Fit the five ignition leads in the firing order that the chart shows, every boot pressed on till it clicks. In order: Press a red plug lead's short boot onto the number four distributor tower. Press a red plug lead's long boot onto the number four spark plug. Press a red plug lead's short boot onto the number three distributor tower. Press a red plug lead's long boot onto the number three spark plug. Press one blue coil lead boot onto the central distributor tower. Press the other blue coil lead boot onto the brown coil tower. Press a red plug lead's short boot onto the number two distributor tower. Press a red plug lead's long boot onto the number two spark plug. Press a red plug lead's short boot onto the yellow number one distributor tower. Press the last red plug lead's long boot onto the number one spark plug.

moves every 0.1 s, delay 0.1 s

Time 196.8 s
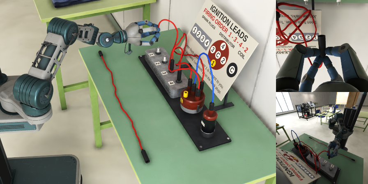C541 R524745646591503541473430565015t500481655i524500656m500515659r491500658e429704578

R517528489
R508523494
R503512498
hold
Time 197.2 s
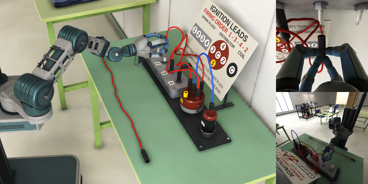C541 R533757642591500541471429564015t500481655i524500656m500515659r491500658e436713579

hold
R500501500
hold
R499503499502500499500
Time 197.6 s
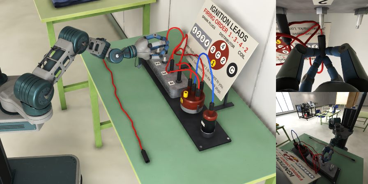C541 R533758641591500541471429564015t500481655i524500656m500515659r491500658e436714579

R497505497504500497500
R498506497504500498500
R499506499
R500506500
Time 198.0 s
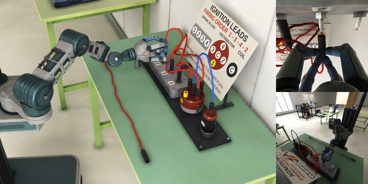C541 R533760641591496541469427561015t500481655i524500656m500515659r491500658e436718580

R500507500
R501506500
R500505500
R500504500
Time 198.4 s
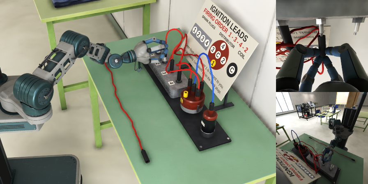C541 R533763641591496541469427561015t500481655i524500656m500515659r491500658e437720581

hold
hold
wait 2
R500507500
R500514499
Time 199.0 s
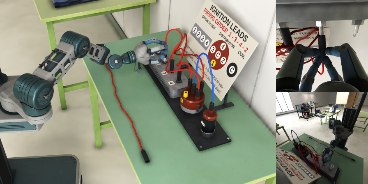C541 R532764641591496541469427561015t500481655i524500656m500515659r491500658e437721581

R500516499
R499516498
R500516499
R500518499499500501500
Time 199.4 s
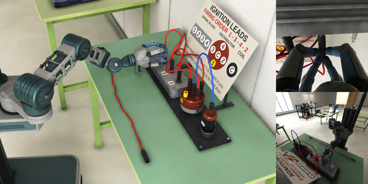C541 R532768640591494541468427560015t500481655i523500656m500515659r491500658e437725582

R500517499
R500513499
hold
hold
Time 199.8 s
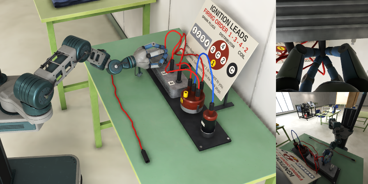C541 R532769640591493541467427560015t500481655i523500656m500515659r491500658e438727583

R500508499
R500504499
R500500499
R500497499
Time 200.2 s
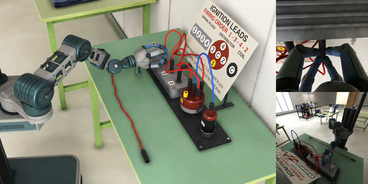C541 R532769640591494541468427560015t500481655i524500656m500515659r491500658e437726583

R500496500
Re498499497
hold
hold
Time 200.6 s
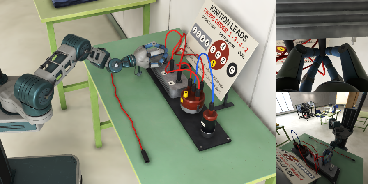C541 R532769640591496541469427561015t500481655i524500656m500515659r491500658e437725582

R500500499
R500504499i469500481m500463473r534500473
Rt500511494i477500487m500474482r523500483
Rt500499500i493500497m500497494r498500495
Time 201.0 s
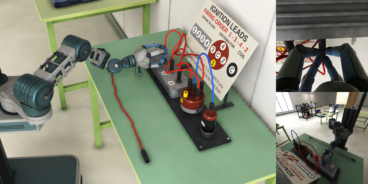C541 R532769640591495541468427561015t500481655i524500656m500515659r491500658e437726582

Rt500490502i505500500m500513498r481500499
Rt500488502i507500501m500516499r478500500
R500504500t500488503i508500501m500515500r478500501
Rt500495502m500508501r491500501
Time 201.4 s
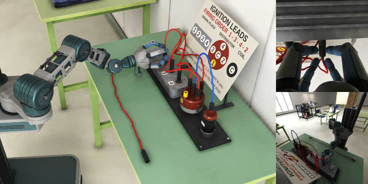C541 R532770640591495541469427561037t500471657i528500657m500527657r474500657e437726582

Rt500500501i502500501m500502501r498500501
Ri499500500m500499500r502500500
Rt500502499
Rm500499500r501500500
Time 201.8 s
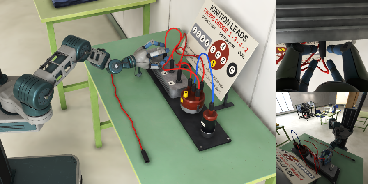C541 R532770640591496541469427561044t500469658i531500658m500532657r469500658e437726582

hold
hold
hold
hold
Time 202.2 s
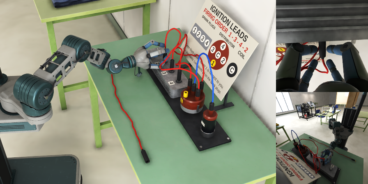C541 R532770640591496541469427561042t500470657i531500657m500531657r469500658e437726582

hold
hold
hold
R488499494t500501499i498500499m500497499r503500499
R474497489499500501500t500507498i489500496m500489496r511500496
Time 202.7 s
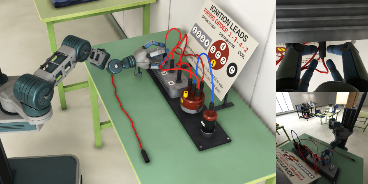C541 R532770640591496541469427561042t500470657i531500657m500531657r469500658e437726582

R464491486494500503500t500502499i496500498m500495498r505500498
R460487487487500507500t500508497i488500495m500488495r513500495
R462485490480498511500t500499501i501500501m500500501r500500501
R466484494475497514500t500505499i493500498m500493498r507500498
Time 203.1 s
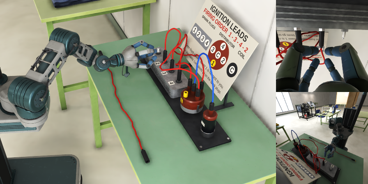C541 R516767635590508542473434570026t500476655i522500654m500521654r480500654e427715578

R469483498472495515500t500497501i503500502m500503502r497500502
R469483502472493516500t500497502i506500503m500507503r493500503
R468483505473491516500
R468483509473489517500m500505502
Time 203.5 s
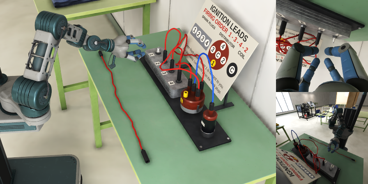C541 R502761634582542539477461589031t500474657i524500656m500524656r476500656e420690567

R468484513474487517500
R468485516475486517500
R468488520476485518500
R468490523477484518500
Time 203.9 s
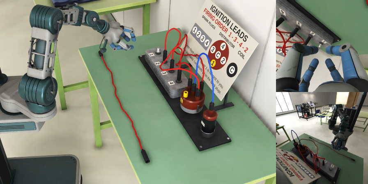C541 R488755639561572531466489593035t500473658i527500657m500527657r473500657e418680561

R469493524479482519500
R469497526480481519500
R471502528482481519500
R471507530483481520500
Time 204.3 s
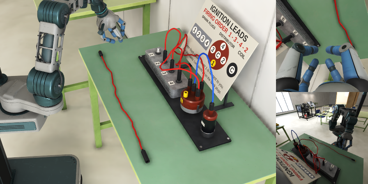C541 R474753649533593518443504582035t500473658i527500657m500527657r473500657e422680572

R472513530485479520500
R473521530487477519500e522527543
R474534528491476513500e516528536
R477545525495476506500e507526531
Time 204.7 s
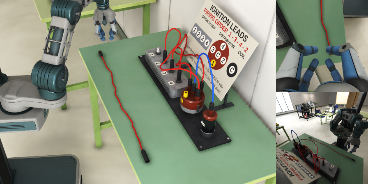C541 R461761661504600502419502559035t500473658i527500657m500527657r473500657e430688591

R482549519499482502500
R489547512501489501500
R495537505501495501500
R498526503
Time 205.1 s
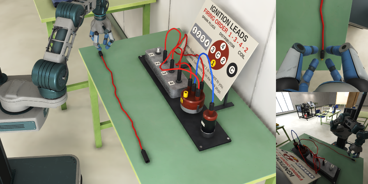C541 R454781668500600500408500539035t500473658i527500657m500527657r473500657e432697601

R499513501
R500504500
hold
R500500500
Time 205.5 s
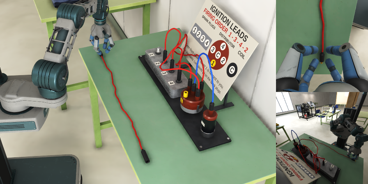C541 R453786668500600500408500539035t500473658i527500657m500527657r473500657e432700603

R500502500
R500510498500502500500
R500519496500504500500
R500522497500503500500
R500520499
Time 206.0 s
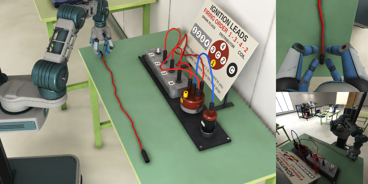C541 R453790668500600500409500541035t500473658i527500657m500527657r473500657e432701603

R500514500
R500509500
R500504500
R500502500
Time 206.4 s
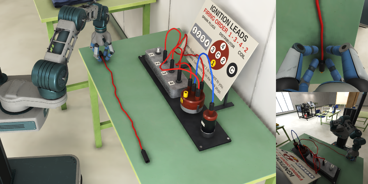C541 R453797667500600500409500542035t500473658i527500657m500527657r473500657e433703604

hold
Rt500505500i496500500m500496500r505500500
hold
Rt500505500i496500500m500495500r505500500
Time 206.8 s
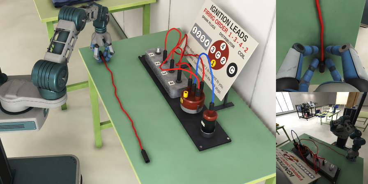C541 R453797667500600500409500542034t500474658i527500657m500526657r474500657e433704604

Rt500505500i496500500m500495500r505500500
Rt500505500i496500500m500496500r505500500
Rt500505500i496500500m500495500r505500500
Rt500506500i496500500m500495500r505500500
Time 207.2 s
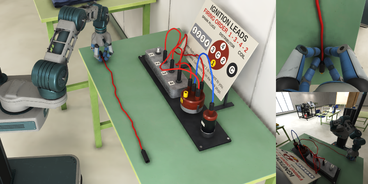C541 R453797667500600500409500542021t500481658i522500657m500521657r480500658e433704604

Rt500506500i496500500m500495500r505500500
Rt500506500i496500500m500495500r505500500
Rt500506499i495500500m500494499r506500499
Rt500507499i494500500m500493499r507500499
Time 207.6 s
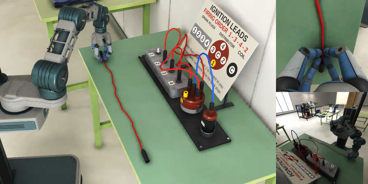C541 R453797667500600500409500542012t500487658i518500658m500517658r484500658e433704604

Rt500507499i493500499m500495499r508500499
Rt500504498i495500498m500495498r505500498
Rt500513493i481500490m500480490r519500490
Rt500522486i468500480m500467480r532500479
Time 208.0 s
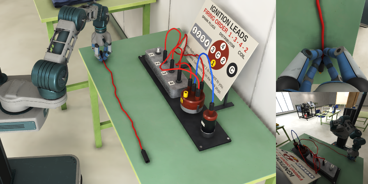C541 R453797667500600500409500542009t500489660i518500660m500517660r485500660e433703604

Rt500527482i461500473m500460472r538500472
Ri461500473
hold
hold
